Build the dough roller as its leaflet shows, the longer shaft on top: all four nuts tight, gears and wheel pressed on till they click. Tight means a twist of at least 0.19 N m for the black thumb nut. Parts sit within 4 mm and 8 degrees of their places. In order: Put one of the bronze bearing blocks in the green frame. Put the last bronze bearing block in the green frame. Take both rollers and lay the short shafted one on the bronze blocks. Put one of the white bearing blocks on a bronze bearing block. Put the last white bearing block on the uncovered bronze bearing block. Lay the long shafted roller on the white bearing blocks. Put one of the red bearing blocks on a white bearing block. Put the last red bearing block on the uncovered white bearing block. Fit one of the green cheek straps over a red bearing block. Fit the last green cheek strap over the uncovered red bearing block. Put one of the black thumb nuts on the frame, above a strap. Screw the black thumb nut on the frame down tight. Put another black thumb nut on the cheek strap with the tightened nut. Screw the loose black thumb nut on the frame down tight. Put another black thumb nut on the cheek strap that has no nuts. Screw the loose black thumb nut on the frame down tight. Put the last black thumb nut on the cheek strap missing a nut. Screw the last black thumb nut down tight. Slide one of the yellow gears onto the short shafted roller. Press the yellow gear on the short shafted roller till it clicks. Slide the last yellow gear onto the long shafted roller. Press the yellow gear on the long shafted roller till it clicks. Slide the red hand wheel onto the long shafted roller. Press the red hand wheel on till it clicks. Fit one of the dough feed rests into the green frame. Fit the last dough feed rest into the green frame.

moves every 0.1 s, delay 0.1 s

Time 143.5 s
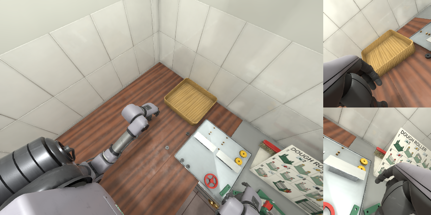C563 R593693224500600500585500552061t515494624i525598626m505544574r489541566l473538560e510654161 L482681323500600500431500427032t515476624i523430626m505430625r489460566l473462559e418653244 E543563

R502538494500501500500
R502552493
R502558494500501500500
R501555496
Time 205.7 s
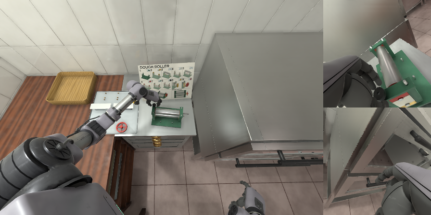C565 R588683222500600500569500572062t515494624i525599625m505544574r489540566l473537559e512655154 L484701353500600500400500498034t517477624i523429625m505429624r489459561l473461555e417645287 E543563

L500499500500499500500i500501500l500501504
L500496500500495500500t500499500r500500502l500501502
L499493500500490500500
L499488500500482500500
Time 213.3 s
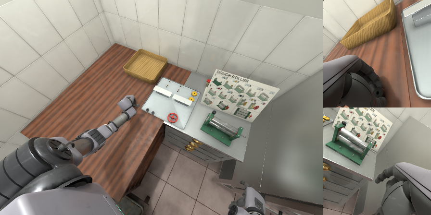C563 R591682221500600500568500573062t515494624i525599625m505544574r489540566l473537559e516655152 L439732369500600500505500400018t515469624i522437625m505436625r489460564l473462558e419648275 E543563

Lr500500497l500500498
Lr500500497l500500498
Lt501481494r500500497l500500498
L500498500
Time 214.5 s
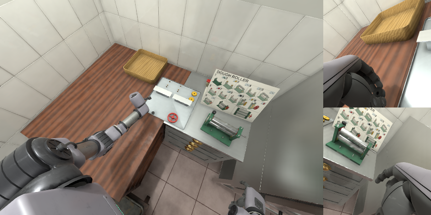C563 R591682221500600500568500573062t515494624i525599625m505544574r489540566l473537559e516654152 L455715367501600501548500412017t515469624i522438625m505437626r488458556l472461551e428651272 E543563

L541465494500466501500m500517492
L540466494500468501500
L537469494499470500500
L531474495499475500500
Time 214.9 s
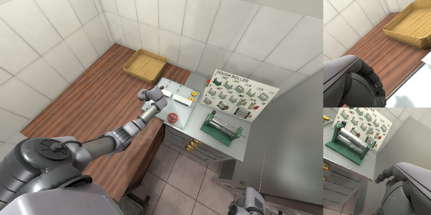C563 R591682221500600500568500573062t515494624i525599625m505544574r489540566l473537559e516655152 L472700364500600501583500445016t515468624i522438625m505437626r488457556l472460551e450649277 E543563

L522481497499482501500
L512490498499489501500
L505496499t502480493i499508497m500514494
Lt502481494i499508498m500513494
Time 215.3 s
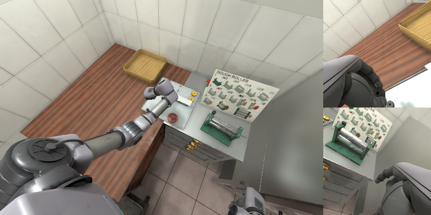C563 R591682221500600500568500573062t515494624i525599625m505544574r489540566l473537559e516655152 L480694363500600500594500466016t515468624i522438625m505437626r488457556l472460551e463643282 E543563

L500500500
Lt501481494
B501499496
B503496486
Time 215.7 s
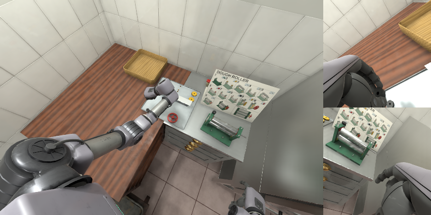C563 R591682221500600500568500573062t515494624i525599625m505544574r489540566l473537559e516654152 L480693363500600500594500466017t516469625i522438625m505437625r488457556l472460551e464642283 E543563

B505491472
B507486458
B509483446
B510480437
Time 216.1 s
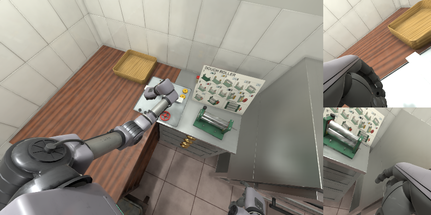C563 R595680223500600500570500571062t515494624i525599625m505544574r489540566l473537559e518652157 L488691367500600500593500463017t515469625i522438625m505437625r488457556l472460551e467640288 E543563

B511478431
B511476427
B511476426
B511478429
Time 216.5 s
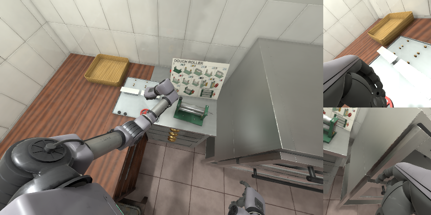C564 R593681219500600500571500570062t515494624i525599625m505544574r489540566l473537559e515653154 L489692365499600500592501461017t515469625i522438625m505437625r488457556l472460551e465641286 E543563

B510481438
B508483447
B506487460
B504492472
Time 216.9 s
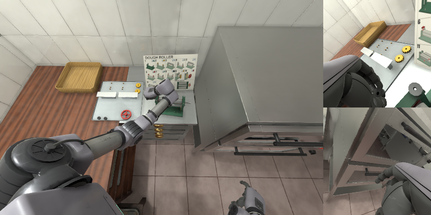C563 R595681223500600500570500571062t515494624i525599625m505544574r489540566l473537559e518654157 L488693367499600500593501463017t515469625i522438625m505437625r488457556l472460551e467642288 E543563

B502497487
hold
L499500501500500499500
hold
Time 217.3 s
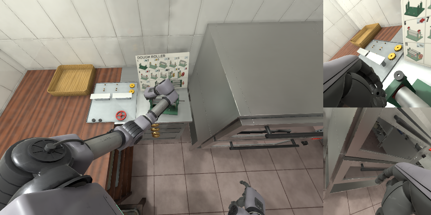C563 R591680229500600500569500573062t515494624i525599625m505544574r489540566l473537559e515652160 L481691371500600500594500465017t515469625i522438625m505437625r488457556l472460551e464640291 E543563

hold
hold
L498502500
L496504501
L495507501
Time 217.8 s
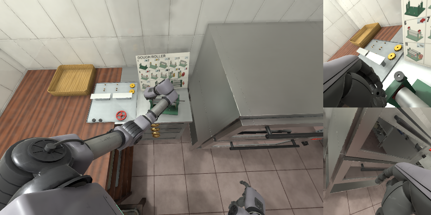C563 R591680229500600500569500573062t515494624i525599625m505544574r489540566l473537559e515652160 L481691371500600500594500465017t515469625i522438625m505437625r488457556l472460551e464640291 E543563

L496508501500499500500
L497509501
L498508501
L500506500
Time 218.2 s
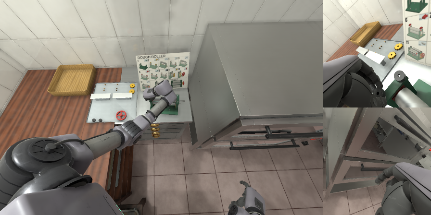C563 R591680229500600500569500573062t515494624i525599625m505544574r489540566l473537559e515652160 L479694372500600500594500466017t515469625i522438625m505437625r488457556l472460551e463640292 E543563

L500506500
L500505500
L500503500
Lt501477492m500514494
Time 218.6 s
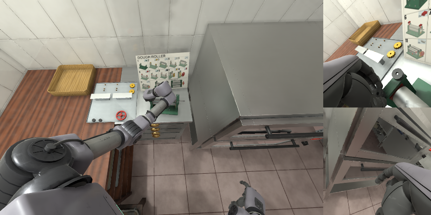C563 R591680229500600500569500573062t515494624i525599625m505544574r489540566l473537559e515652160 L479697372500600500594500466017t515470625i522438625m505438625r488457556l472460551e463640292 E543563

Lt501474491i499509497m500515493
Lt502472489i499510496m500516492
hold
Lt502478492i499508497m500513494
Lt500493498i500502499m500504498
Lt500501500i500499500m500499500
hold
Lt500501500i500499500m500499500
Li500499500m500499500
Lt500502500i500497500m500497500
Lt500507499i501493500m500493500r500501503l500501502
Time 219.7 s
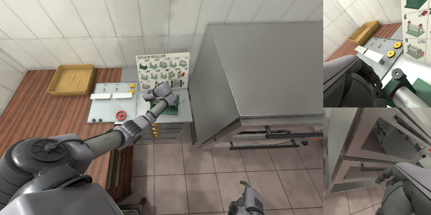C563 R591680229500600500569500573062t515494624i525599625m505544574r489540566l473537559e515652160 L479697372500600500594500466022t515472625i522436625m505435625r488457556l472460551e463640292 E543563

Lt500509499i501492500m500493500r500502506l500501504
Lt500505500i501494501r500503507l500501505
Lr500502506l500501505
Lr500501504l500501504
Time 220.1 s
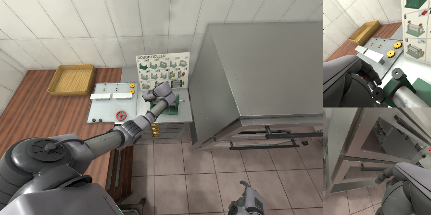C563 R591680229500600500569500573062t515494624i525599625m505544574r489540566l473537559e515652160 L479697372500600500594500466037t515480624i523428625m505428625r489460562l473461555e463640292 E543563

Lt500499500r500500503l500501504
hold
L498500499
L490499496
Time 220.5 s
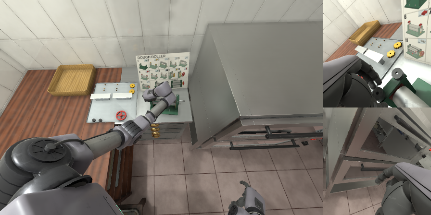C563 R591680229500600500569500573062t515494624i525599625m505544574r489540566l473537559e515652160 L479697372500600500594500466036t515479624i523428626m505428625r489460566l473462559e463640292 E543563

L482499493
L480499495
L482499500
L486499508t501495500
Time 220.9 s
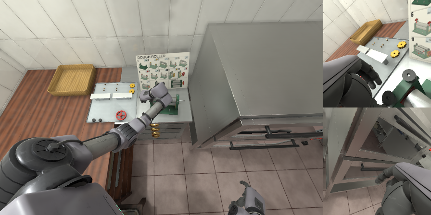C563 R591679229500600500569500573062t515494624i525599625m505544574r489540566l473537559e515652160 L472697370500600500594500466040t514483625i523428626m505428625r489460566l473462560e457643289 E543563

L489500513
L496499517t503493500
L504499518t506493500
L513499514t506497500
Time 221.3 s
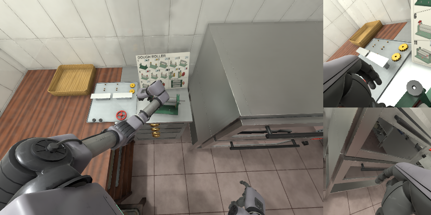C563 R591680229500600500569500573062t515494624i525599625m505544574r489540566l473537559e516652160 L469697374500600500594500466032t511475624i523428626m505428625r489460566l473462560e455642292 E543563

L517500508t505502500
L517501499t503505500
L515501493t501506501
L510501487t499509501
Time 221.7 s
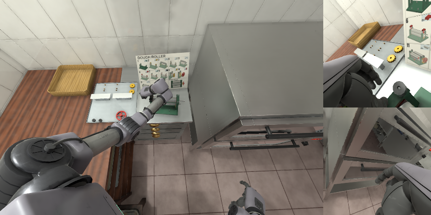C563 R591680229500600500569500573062t515494624i525599625m505544574r489540566l473537559e515652160 L474697377500600500594500466028t520471623i523428626m505428625r489460566l473462560e461639296 E543563

L505501484t496510501
L497502483t494509501
L490502485t493505500
L485501492t494501500
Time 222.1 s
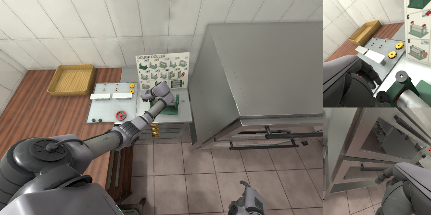C563 R591679229500600500569500573062t515494624i525599625m505544574r489540566l473537559e515652160 L476697371500600500594500466040t518483625i523428626m505428625r489460566l473462560e460641291 E543563

L484500501t496498500
L487500508t498496500
L490500512t500495500
L496500516t503493500
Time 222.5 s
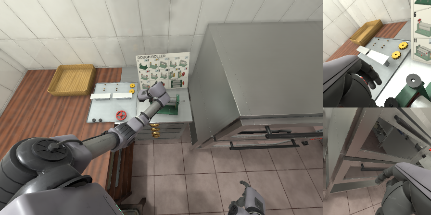C563 R591679229500600500569500573062t515494624i525599625m505544574r489540566l473537559e515652160 L470697371500600500594500466042t510484625i523428626m505428625r489460566l473462560e455643290 E543563

L503499517t506493500
L512499514t508495500
L518500508t508500500
L518501499t506504501
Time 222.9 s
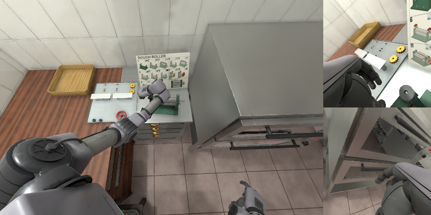C563 R591680229500600500569500573062t515494624i525599625m505544574r489540566l473537559e515652160 L471697377500600500594500466029t514472623i523428626m505428625r489460566l473462560e457640295 E543563

L516501492t503507501
L511501486t500509501
L506502483t497510501
L498502483t495509501
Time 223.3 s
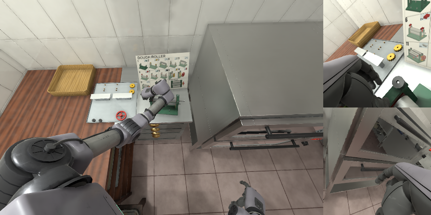C563 R591680229500600500569500573062t515494624i525599625m505544574r489540566l473537559e515652160 L476697375500600501594500466033t522475624i523428626m505428625r489460566l473462560e461639294 E543563

L490502485t493505501
L485501492t494501500
L484500500t495497500
L487500508t498496499
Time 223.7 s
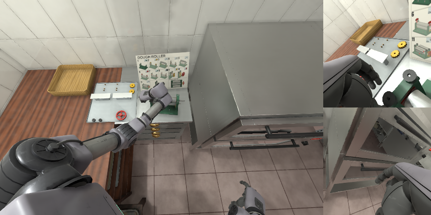C563 R591680229500600500569500573062t515494624i525599625m505544574r489540566l473537559e515652160 L472697370500600500594500466042t514485625i523428626m505428625r489460566l473462560e457643289 E543563

L490500512t500494499
L497500515t503493499
L504499517t505492500
L512499514t508495501
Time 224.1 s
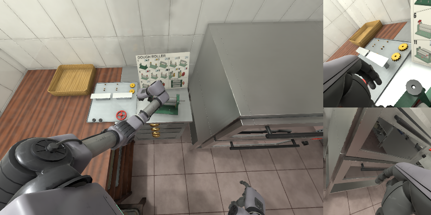C563 R591680229500600500569500573062t515494624i525599625m505544574r489540566l473537559e516652160 L468698374500600500594500466035t508478623i523428626m505428625r489460566l473462560e455642292 E543563

L518500508t508500501
L518501499t506504501
L517501492t503507501
L511501486t500509502
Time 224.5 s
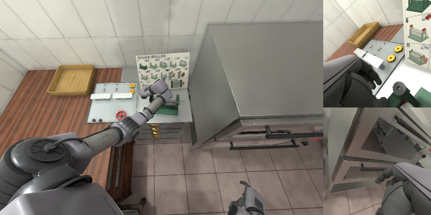C563 R591680229500600500569500573062t515494624i525599625m505544574r489540566l473537559e515652160 L474697377500600500594500466028t519470623i523428626m505428625r489460566l473462560e460639296 E543563

L505502483t497510502
L497502483t495509501
L491502485t493505500
L486502492t493500499
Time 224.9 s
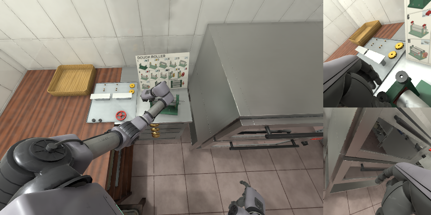C563 R591679229500600500569500573062t515494624i525599625m505544574r489540566l473537559e515652160 L475697371500600500594500466041t519484625i523428626m505428625r489460566l473462560e460641291 E543563

L484501499t495497499
L486500507t498496499
L490499512t500493499
L497499516t502493500
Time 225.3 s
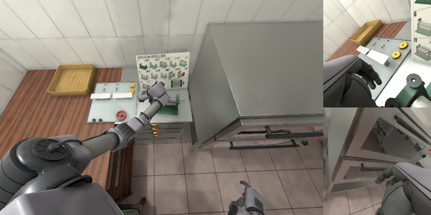C563 R591680229500600500569500573062t515494624i525599625m505544574r489540566l473537559e515652160 L469698371500600500594500466042t510484624i523428626m505428625r489460566l473462560e455643290 E543563

L504499517t505493500
L512499514t508496501
L518500507t507501501
L518501498t505504501
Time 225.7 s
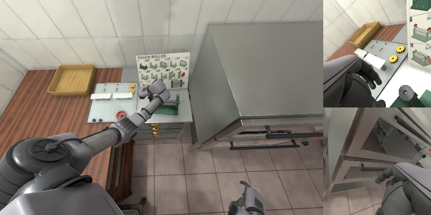C563 R591680229500600500569500573062t515494624i525599625m505544574r489540566l473537559e515652160 L471697377500600500594500466029t514472623i523428626m505428625r489460566l473462560e458640295 E543563

L516501492t503507501
L511502486t500509501
L507502483t497510501
L503502487t495509501
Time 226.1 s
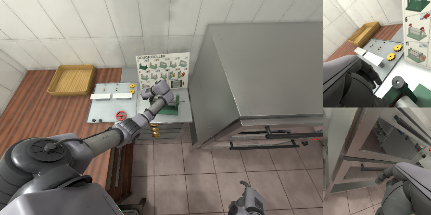C563 R591680229500600500569500573062t515494624i525599625m505544574r489540566l473537559e515652160 L476697375500600501594500466032t522475624i523428626m505428625r489460566l473462560e461639294 E543563

Lt493505500
Lt494502500
Lt496499500
L500500499t499497500
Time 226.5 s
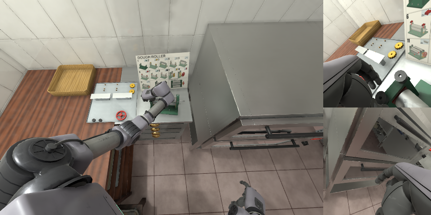C563 R591680229500600500569500573062t515494624i525599625m505544574r489540566l473537559e515652160 L476698372500600500594500466040t515483625i523428626m505428625r489460566l473462560e461640292 E543563

L495500495t501496500
L490500491
L485501494t501496500
L483501500t500495499
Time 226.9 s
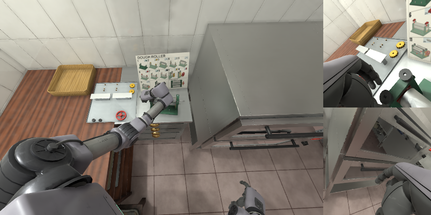C563 R591680229500600500569500573062t515494624i525599625m505544574r489540566l473537559e515652160 L474698370500600500594500466040t515482625i523428626m505428625r489460566l473462560e459642290 E543563

L486500508t501494499
L490499513
L497499516t503493500
L504499517t505495500
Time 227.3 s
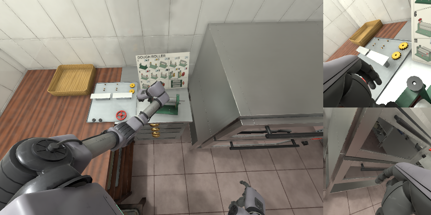C563 R591680229500600500569500573062t515494624i525599625m505544574r489540566l473537559e515652160 L468698373500600500594500466035t512478624i523428626m505428625r489460566l473462560e455643291 E543563

L512499514t505499500
L516500507
L517501499t502504501
L515501493t500506501
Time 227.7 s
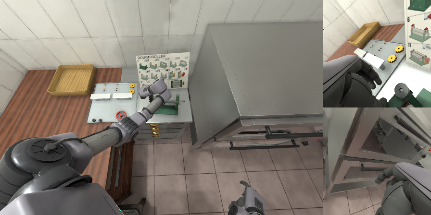C563 R591680229500600500569500573062t515494624i525599625m505544574r489540566l473537559e515652160 L473697377500600500594500466028t518471623i523428626m505428625r489460566l473462560e459639296 E543563

L510501487t499509502
L505501483t496510502
L497502482t494510501
L490503484t492506500
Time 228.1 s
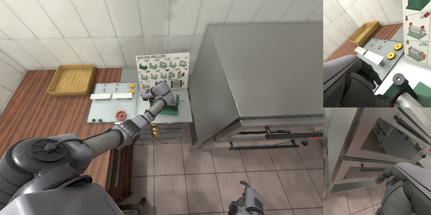C563 R592680226500600500568500573062t515494624i525599625m505544574r489540566l473537559e517652157 L476697369500600501594500467037t521480625i523428626m505428625r489460566l473462560e462640289 E543563

L484502492t493501499
L483500500t496498499
L487499507t499496500
L491500512t501495500
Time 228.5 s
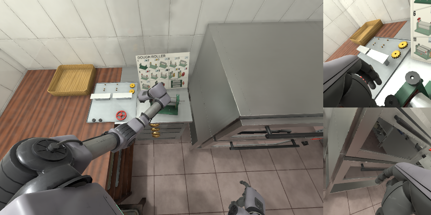C563 R591680229500600500569500573062t515494624i525599625m505544574r489540566l473537559e515652160 L470698370500600500594500466041t512483624i523428626m505428625r489460566l473462560e456643289 E543563

L494500518t503494500
L499499522t506493500
L511499519t507496500
L520499510t505499500
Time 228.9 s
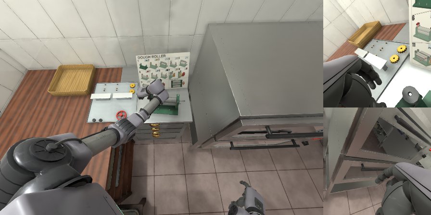C563 R591680229500600500569500573062t515494624i525599625m505544574r489540566l473537559e516652160 L469698378500600500594500466034t514477624i523428626m505428625r489460566l473462560e456640295 E543563

L522500499t501501500
L520500490t499502500
L515500482
L509499479
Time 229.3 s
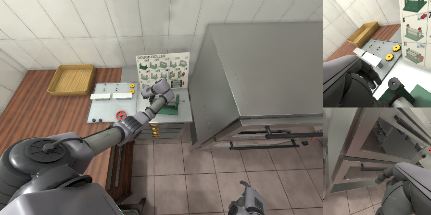C563 R591680229500600500569500573062t515494624i525599625m505544574r489540566l473537559e515652160 L478698376500600500594500466035t516478624i523428626m505428625r489460566l473462560e463637296 E543563

L503500486
L501500495
hold
hold
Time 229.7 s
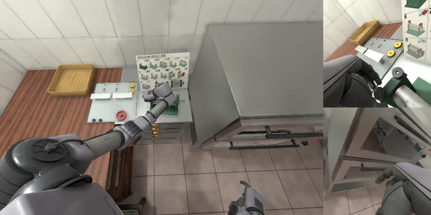C563 R591680229500600500569500573062t515494624i525599625m505544574r489540566l473537559e515652160 L479697371500600500594500466035t515478624i523428626m505428625r489460566l473462560e463640292 E543563

hold
hold
L499500501
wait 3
Lt500497500i500504500m500503500
Lt500495500i499506500m500504500
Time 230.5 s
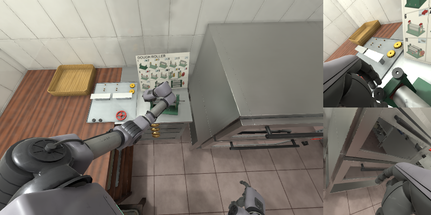C563 R591680229500600500569500573062t515494624i525599625m505544574r489540566l473537559e515652160 L479698372500600500594500466035t515478624i523428626m505428625r489460566l473462560e463640292 E543563

hold
Lt500496500i499506499m500504500
Lt500496500i499506499m500504500
Lt500496500i499505500m500504500
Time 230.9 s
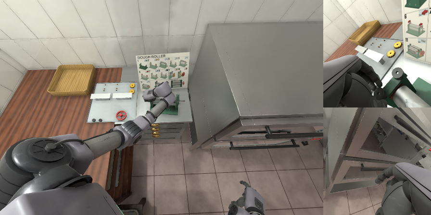C563 R591680229500600500569500573062t515494624i525599625m505544574r489540566l473537559e515652160 L479698372500600500594500466025t515473624i522434625m505432625r489460566l473462560e463640292 E543563

Lt500501500i500499500m500504500
Lm500504500
Lm500504501
Lt500499500m500499500
